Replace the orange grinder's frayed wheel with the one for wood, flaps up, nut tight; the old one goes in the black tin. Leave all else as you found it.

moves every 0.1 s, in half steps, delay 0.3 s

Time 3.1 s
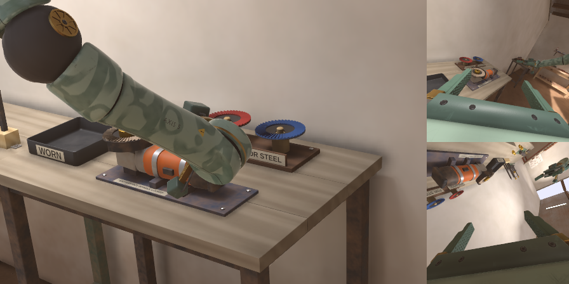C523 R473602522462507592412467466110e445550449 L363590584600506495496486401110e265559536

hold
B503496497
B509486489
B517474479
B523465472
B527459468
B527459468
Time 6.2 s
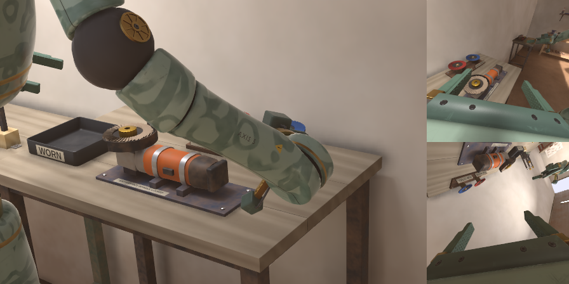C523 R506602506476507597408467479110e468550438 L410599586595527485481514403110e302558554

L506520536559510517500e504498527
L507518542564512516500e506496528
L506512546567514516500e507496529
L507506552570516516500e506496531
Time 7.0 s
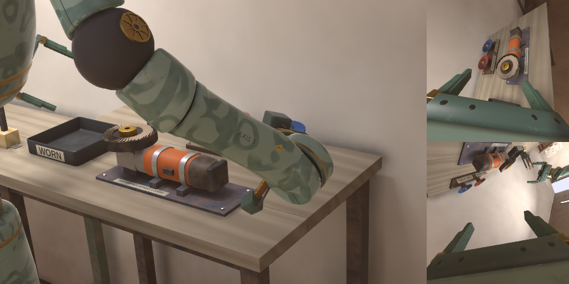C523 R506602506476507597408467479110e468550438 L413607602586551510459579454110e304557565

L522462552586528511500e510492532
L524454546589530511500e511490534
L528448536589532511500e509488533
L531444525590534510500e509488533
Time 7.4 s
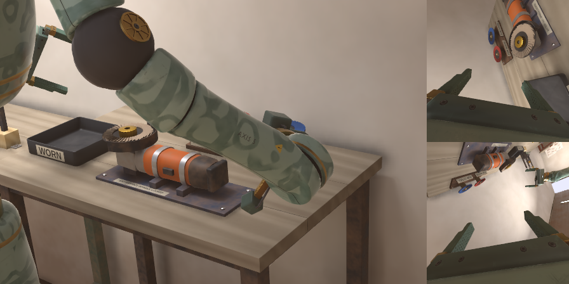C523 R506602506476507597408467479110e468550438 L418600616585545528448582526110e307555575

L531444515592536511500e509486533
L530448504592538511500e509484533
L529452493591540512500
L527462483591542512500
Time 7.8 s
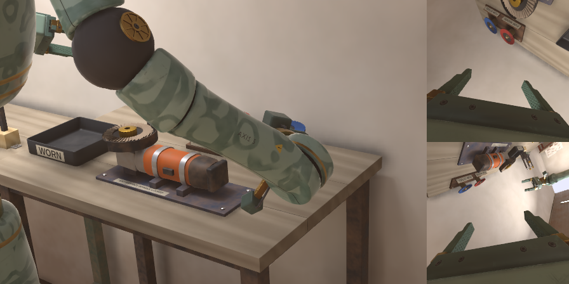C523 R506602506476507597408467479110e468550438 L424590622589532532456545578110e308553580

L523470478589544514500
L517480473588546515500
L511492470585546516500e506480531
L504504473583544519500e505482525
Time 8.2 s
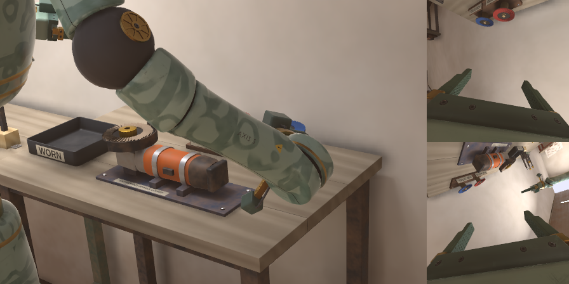C523 R506602506476507597408467479110e468550438 L430581619596520521484478596110e310549587

L499514476582544520500e505480525
L491522482579544521500e505478525
L485530490575544522500e504478524
L480536499573542524500e504478524
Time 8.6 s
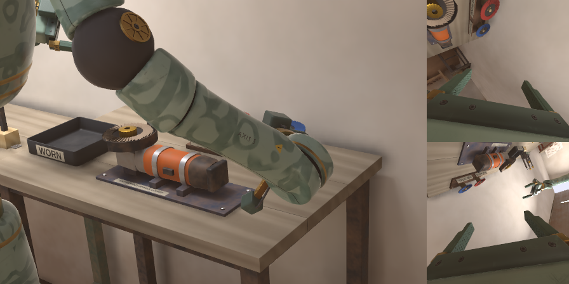C523 R506602506476507597408467479110e468550438 L432580613597525502519423561110e312544594

L474538510571538524500e502478523
L471536520568536525500e501478521
L468534526564534526500e502480520
L466534532561532527500e502480517
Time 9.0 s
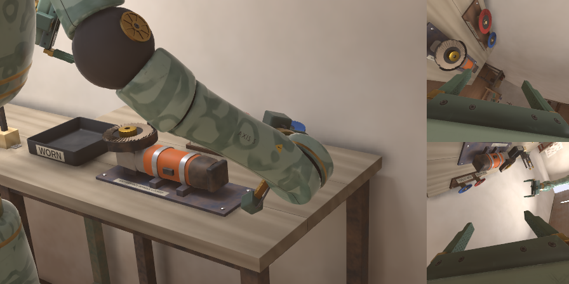C523 R506602506476507597408467479110e468550438 L429587612590543491543410499110e313540600

L465530539557530526500e501480514
L466524545552526525500e501482514
L468518546549524522500e500484513
L469514547546522522500
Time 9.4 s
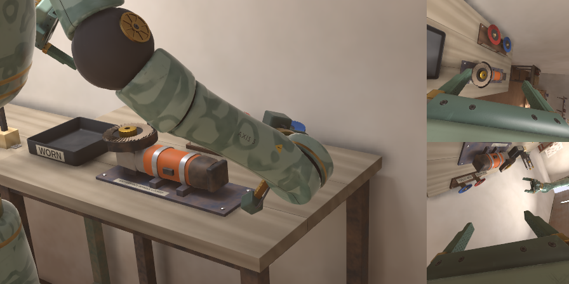C523 R506602506476507597408467479110e468550437 L422595618578563496551433447110e313535604

L469510547542518521500
L472506544536516519500
L477502541533514517500
L480500538529512516500
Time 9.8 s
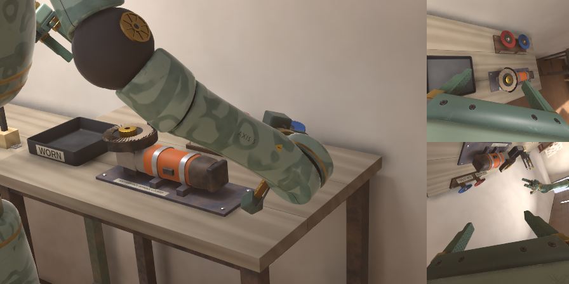C523 R506602506476507597408467479110e468550438 L415599629566574509548467418110e313531606

L482498532523508513500
L486496527520506511500
L489496520515506507500
L491498514511504506500
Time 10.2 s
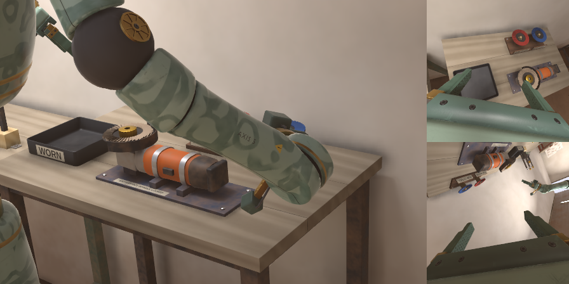C523 R506602506476507597408467479110e468550438 L410599637558578521541494409110e313529608

L495500506
L499500502
L500500500500500500500
hold
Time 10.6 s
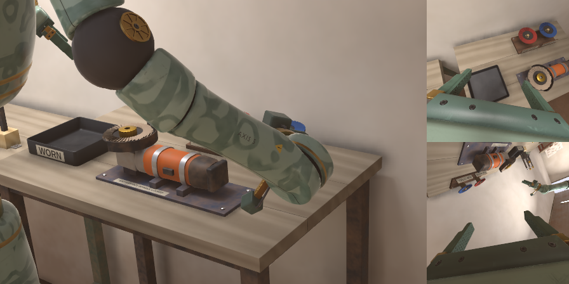C523 R506602506476507597408467479110e468550438 L408599642555579527538505408110e313528609

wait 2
R499500502499498502500
R494504508496496505500
R489508517492494506500
R483510527488490511500
R479514535483486514500
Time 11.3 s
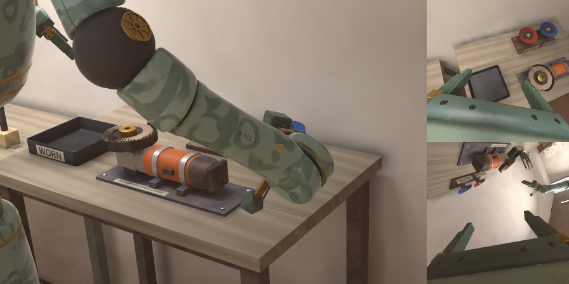C523 R506602507475508596408466479110e468550438 L408599642555579527538505408110e313528609

R474516541479482516500
R472520544473482517500
R469522547468482517500e517504524
R468524549463482516500
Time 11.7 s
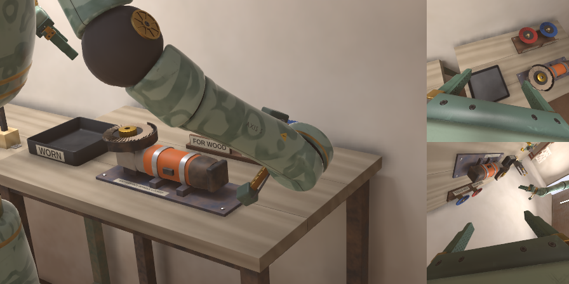C523 R502605513465515593414455475110e470550440 L408599642555579527538505408110e313528609

R471526548459484513500
R475526547454486512500
R478526546452490508500
R485524547450494501500
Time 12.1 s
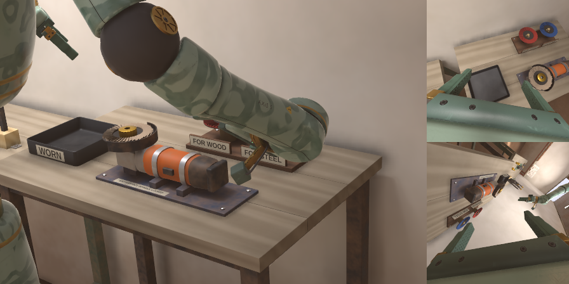C523 R495611524450531581425438477110e474551445 L408599642555579527538505408110e313528609

R493522543450500495500
R501518542452506492500e532486534
R509514543456512487500e535482534
R516508544461518481500e533480532
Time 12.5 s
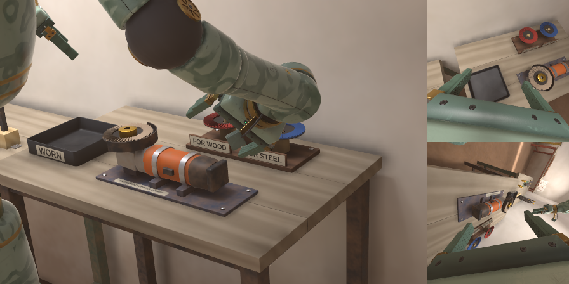C523 R491616535443555561429430497110e481549453 L408599642555579527538505408110e313528609

R520500545468522479500e531480531
R524494546475524480500e530478530
R528488548482528478500e528476528
R528480551489530478500e527476527
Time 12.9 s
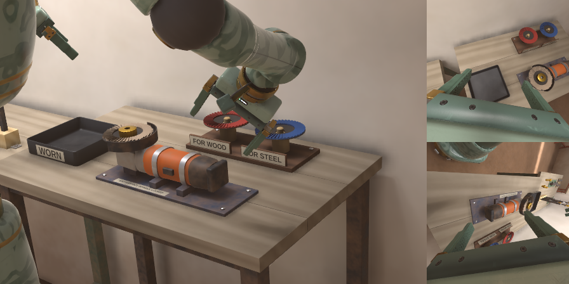C523 R494619545456578545423441526110e488546460 L408599642555579527538505408110e313528609

R525474549495530481500e525474523
R522470546501528483500e525474520
R517466545507526485500e522474518
R511464543510524488500e520476516
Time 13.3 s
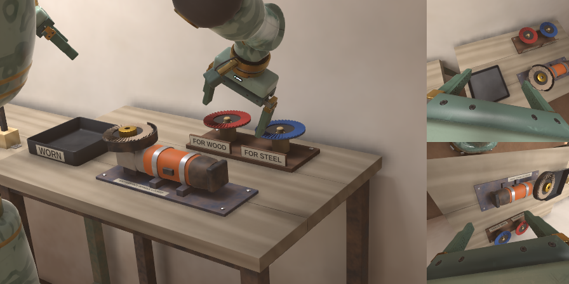C523 R500616556479588542423458548110e495541467 L408599642555579527538505408110e313528609

R508464540512522492500e519476515
R505468535512518495500e515480513
R502470530513516497500e514480509
R498472524514514499500e512482507
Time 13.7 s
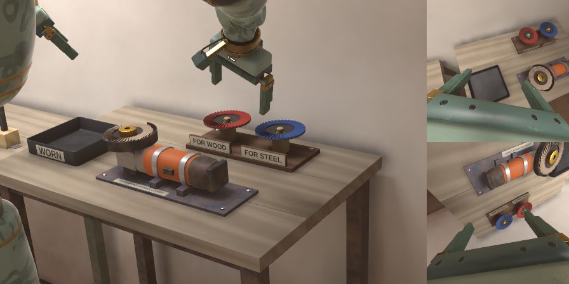C523 R503609566497587549429464560110e500535471 L408599642555579527538505408110e313528609

R496474520513510500500e511484506
R494478516509508502500e508488506
R495484512507506501500e506490505
R496490507e504492501
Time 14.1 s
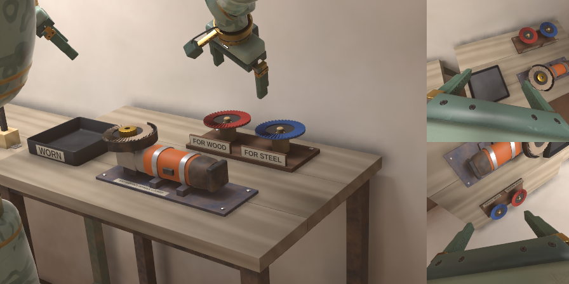C523 R504602572505582557435459564110e503531473 L408599642555579527538505408110e313528609

R497494503503502500500e502496501
Re501498498
R500498500502500501500
hold
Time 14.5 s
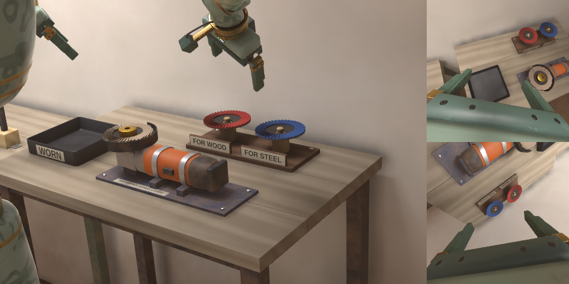C523 R503599575507579561437456564110e504528474 L408599642555579527538505408110e313528609

hold
hold
L500498500
hold
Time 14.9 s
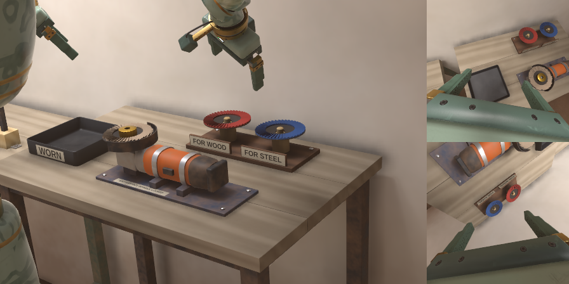C523 R503599575507579561438455564110e504528474 L408599642555579527538505408110e313528609

Re501504498 Le497502503
hold
Re504508498 L498498499e495506503
R500496500e505510497 Le495508503
Re505510497 Le495510503
Re505510497 Le495510503
Re505512497 L500498500e493512505
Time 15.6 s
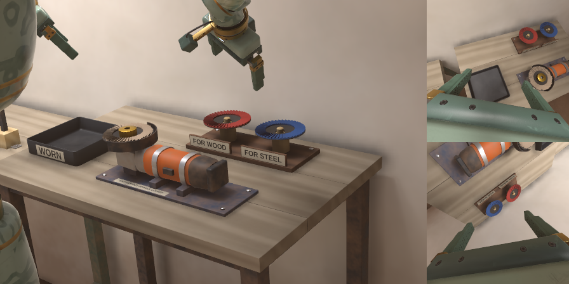C523 R503599575507579561438455564110e505529474 L408599642555579527538506408110e312528609

Re508514496 Le493514505
Re508514496 Le493516505
Re508516496 Le493516505
Re508518496 L500498500e493516505
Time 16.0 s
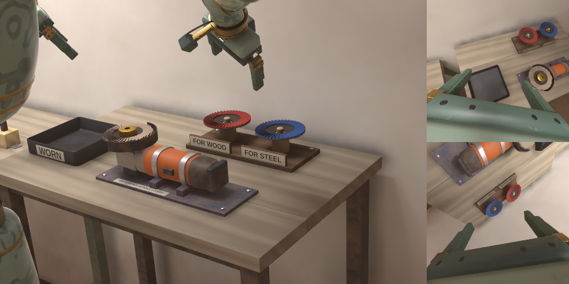C523 R503599575507579561438455564110e506532473 L408599642555579527538505408110e311531610

Re508518496 Le493518505
R498498499e508520496 Le492520506
Re508522496 L500498500e492520506
Re508522496 Le494522508
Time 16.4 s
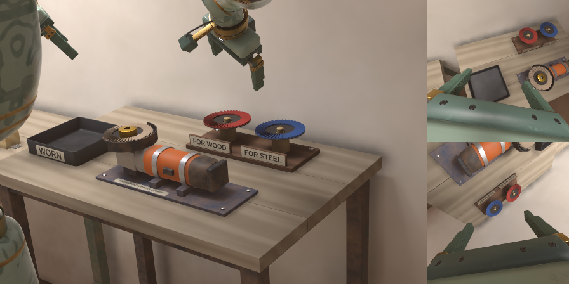C523 R503599575507579561438455564110e508535472 L408599642555579527538506408110e310535611

Re510522498 Le494522508
Re510524498 Le492524506
Re508524499 Le495524506
Re508524499 Le495524506
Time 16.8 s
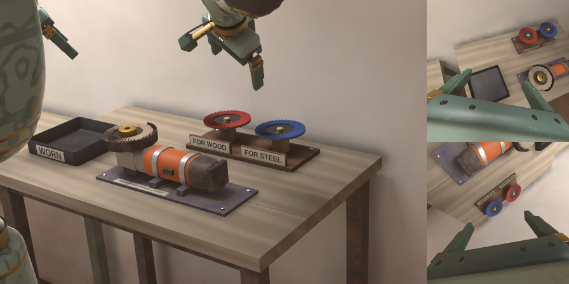C523 R503599575507579561438455564110e510540471 L408599642555579527538506408110e308539613

Re508526499 Le495524506
Re508526499 Le495526506
Re507526501 Le496526507
Re507526501 L502498501e496526507
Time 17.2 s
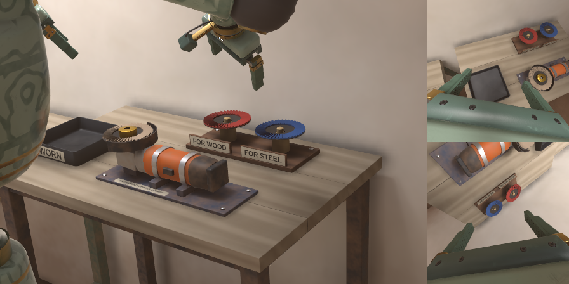C523 R503599575507579561438455564110e512545470 L408599642555579527538506407110e307544614

Re507526501 Le498526506
Re507524501 Le498524506
Re507524504 Le498524506
Re507524504 Le498524506
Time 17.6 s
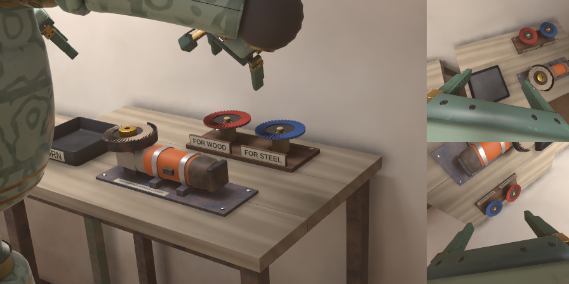C523 R503599575507579561438455564110e513551470 L408598642555579527537506407110e306550616

Re507524504 Le499524507
Re507526504 Le499526507
R498500499e507526504 Le499526507
Re506526505 Le499526507
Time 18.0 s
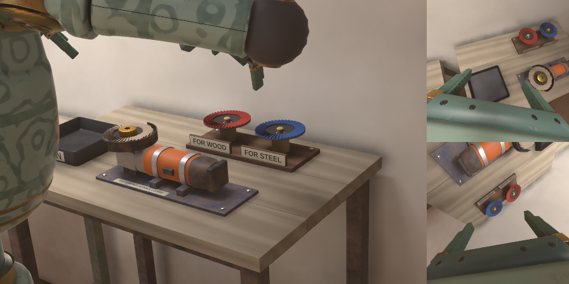C523 R503599575507579561438455564110e515556470 L408598642555579527537506407110e305556617

Re508526506 Le501526508
Re508526506 Le501526508
Re508526506 Le502528510
Re508528509 Le502528510
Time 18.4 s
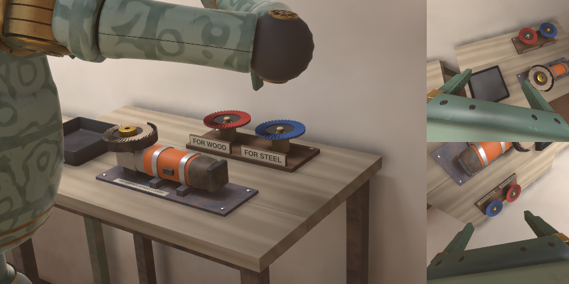C523 R503598575507579561438455564110e517562471 L408598642555579527537506407110e306561619

Re508528509 Le502528510
Re506524508 L500500500e504526508
R500500500e506520508 Le504522508
Re506518508 Le504518508
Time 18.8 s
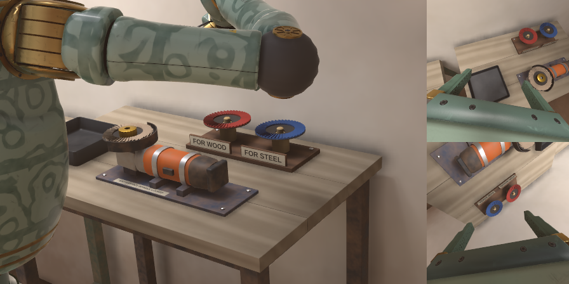C523 R503598575507579561438455564110e518568472 L408599642555579527537506407110e306567621

R498502499e505518507 Le503518505
Re503516505 Le503516505
Re505514507 Le503514505
R500502500
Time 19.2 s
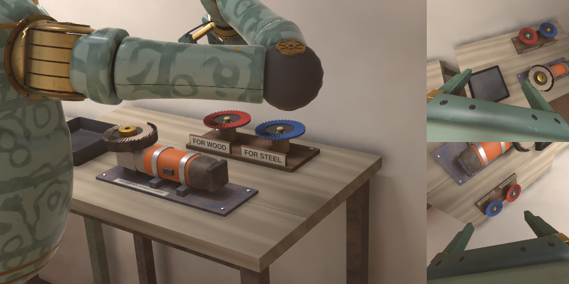C523 R503599575507579561438455564110e520573474 L408599642555579527537506407110e307572623

Re503510505 Le502510504
L501502498
hold
R500500500e502506504 Le502506501
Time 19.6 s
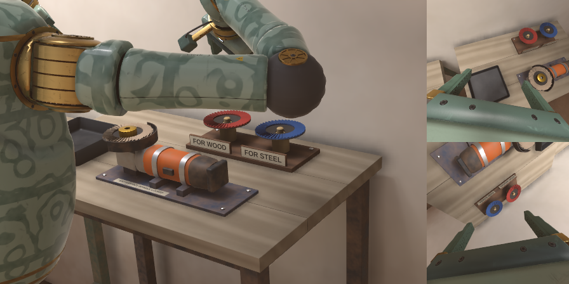C523 R503599575507579561438455564110e521576475 L408598642555579527537506407110e308576624

hold
hold
hold
L498500499
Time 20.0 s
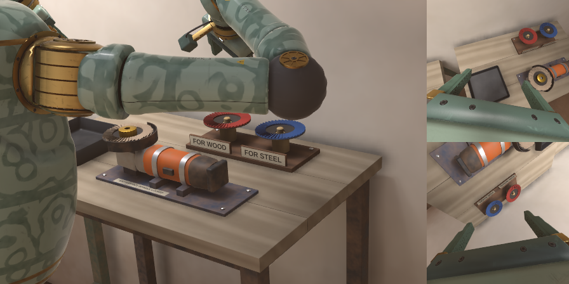C523 R503599575507579561438455564110e521577475 L408599642555579527537506407110e308577625

hold
hold
R482506506495512509460
R462514515489524520460
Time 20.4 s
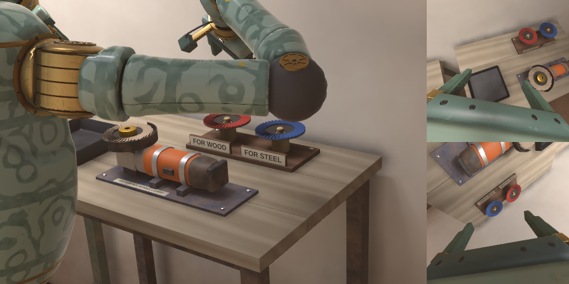C523 R503599575507579561438455564110e521578475 L408599642555579527537506407110e308577625

R440522526484538529462
R424528533479552535500
R413528537476560535500
R410530537476564535500
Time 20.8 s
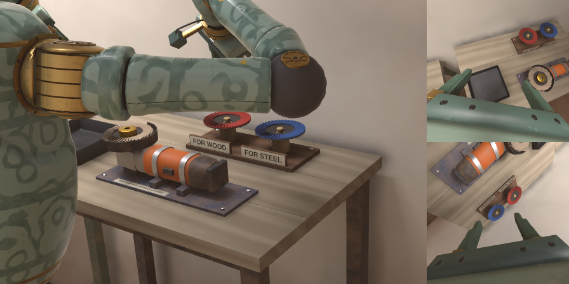C523 R497601577506582556452453574067e522578481 L408599642555579527537506407110e308577625

R410530537476566532500
R410530537476568529500
R410528537475568524500e445498608
R408528536475570521500e440492598
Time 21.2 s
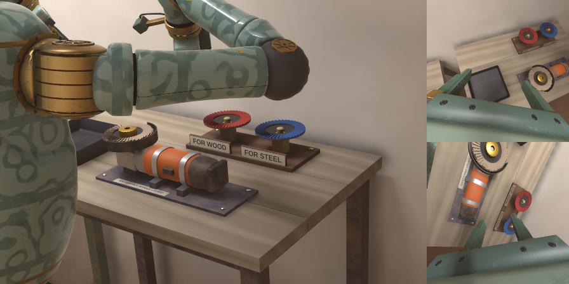C523 R479608586504592538503461592054e519580507 L408599642555579527537506407110e308577625

R408528536475570518500e432490592
R411530536476570514500e426502584
R418534534477568509500
R428542529479558506500
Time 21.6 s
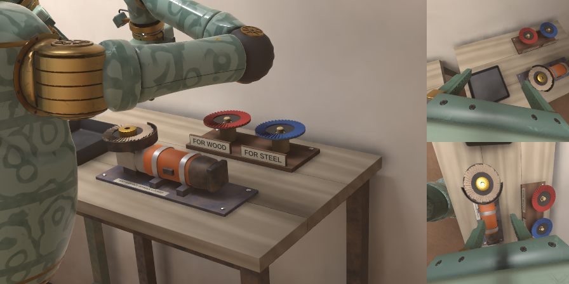C523 R458614595502598518556484581054e507580531 L408599642555579527537506407110e308577625

R455544517489534504500
R485542506497512503500
R500526500
hold
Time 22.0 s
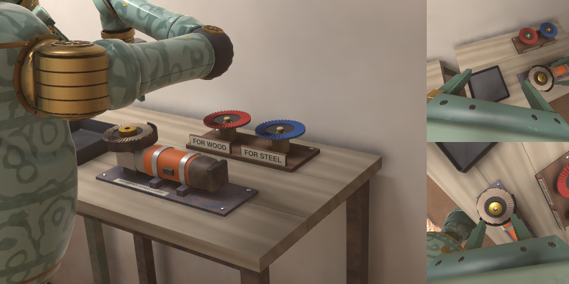C523 R441623602500600500588500548054e490582548 L408599642555579527537506407110e308577625

hold
hold
R500516500
R500532500
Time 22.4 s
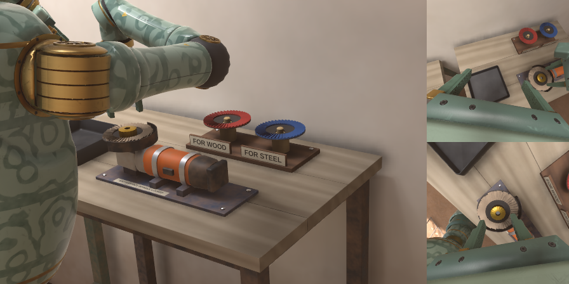C523 R441627602499600500589501546054e488587549 L408599642555579527537506407110e308577625

R500534500
R501532498501502498500
R501528498
R498520499
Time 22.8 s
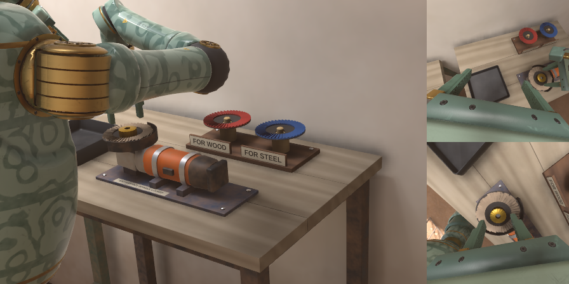C523 R441632602499600500589501546054e488589548 L408599642555579527537506407110e308577625

R498510499
hold
hold
R500500500500500500460
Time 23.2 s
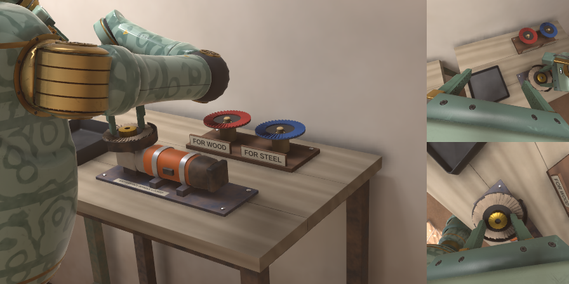C523 R441638602500600500589500545054e488593548 L408599642555579527537506407110e308577625

R500500500500500500460
R498498499500498500461
hold
R498498499500492500500
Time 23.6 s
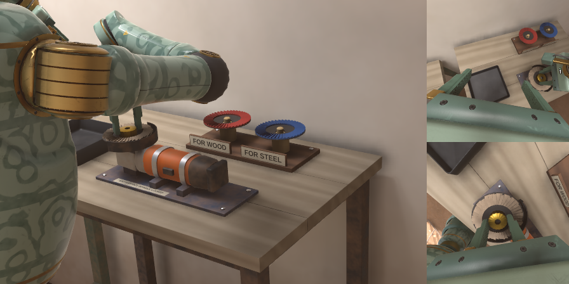C523 R441638602500600500589500545039e488593548 L408599642555579527537506407110e308577625

R498498499500456500500
R498498499500416500500
R498498499500398500500
R498498499500394500500
R500498497500396500500
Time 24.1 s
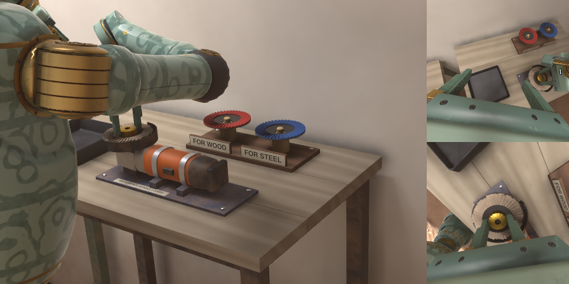C523 R441638602500600500582500557039e488592548 L408599642555579527537506407110e308577625

R500498497500398500500
R500498497500396500500
R498498496500396500500e500480503
R498498496500398500500
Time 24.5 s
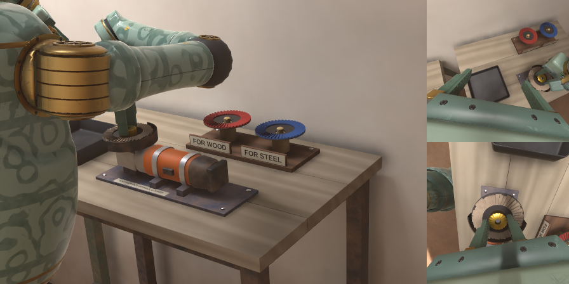C523 R441638602500600500508500600039e490584548 L408599642555579527537506407110e308577625

R498498496500398500500
R498498496500396500500
R498498496500396500500
R498498496500398500500
